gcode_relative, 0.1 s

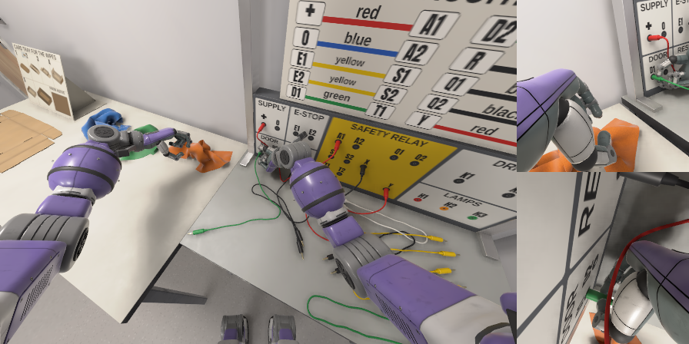R 615 -3 878, 72 67 -18, -6 -20 -98, 1, tips 17 34 107, 19 56 109, 7 45 63, -10 43 56. L 579 258 915, 3 -55 -84, -76 53 -38, 11, tips 17 -29 107, 17 -66 108, 7 -44 74, -10 -40 66. Base. Head 0 52. Camera 137 1 1361, 62 0 -79, 0 -100 0

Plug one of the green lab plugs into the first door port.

T1 G91 G1 X-11.6 Y1.4 Z4.1 A0.0 B0.0 C0.1 S4.4
T1 M100 (thumb) -0.3 -8.0 3.5
T1 M100 (index) -1.4 9.1 3.0
T1 M100 (middle) -0.5 0.3 2.4
T1 M100 (ring) 0.0 -1.2 1.9
T2 G91 G1 X-0.7 Y-1.4 Z-0.3 A0.2 B0.0 C-0.3 S11.3
M100 (base) 0.4 -0.1 0.0
